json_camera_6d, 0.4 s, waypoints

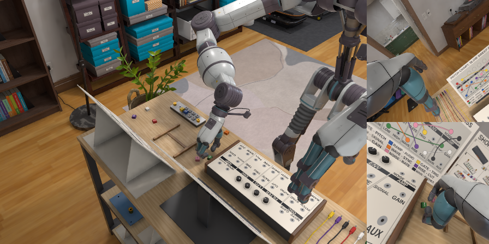R 103 127 1238, 1 75 66, -74 45 -50, 8, tips 24 38 133, 26 79 136, 9 54 92. L 267 95 574, 1 75 66, 86 -35 38, 119, tips 22 14 152, 30 -130 154, 6 -130 154. Base. Camera 936, -1 -75 -66
{"right": {"position": [0.103, 0.127, 1.238], "rotation": [0.675, 0.479, -0.561, -0.738, 0.451, -0.503], "gripper": 0.008, "thumb": [0.024, 0.038, 0.133], "index": [0.026, 0.079, 0.136], "middle": [0.009, 0.054, 0.092]}, "left": {"position": [0.267, 0.095, 0.574], "rotation": [-0.515, -0.561, 0.648, 0.857, -0.346, 0.382], "gripper": 0.119, "thumb": [0.022, 0.014, 0.152], "index": [0.030, -0.130, 0.154], "middle": [0.006, -0.130, 0.154]}, "base": [0.000, 0.000, 0.000]}

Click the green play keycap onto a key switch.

{"right": {"position": [0.104, 0.146, 1.245], "rotation": [0.674, 0.483, -0.559, -0.739, 0.449, -0.503], "gripper": 0.009, "thumb": [0.024, 0.038, 0.133], "index": [0.027, 0.079, 0.136], "middle": [0.009, 0.054, 0.092]}, "left": {"position": [0.267, 0.095, 0.575], "rotation": [-0.515, -0.561, 0.648, 0.857, -0.347, 0.381], "gripper": 0.119, "thumb": [0.022, 0.014, 0.152], "index": [0.030, -0.130, 0.154], "middle": [0.006, -0.130, 0.154]}, "base": [0.000, 0.000, 0.000]}
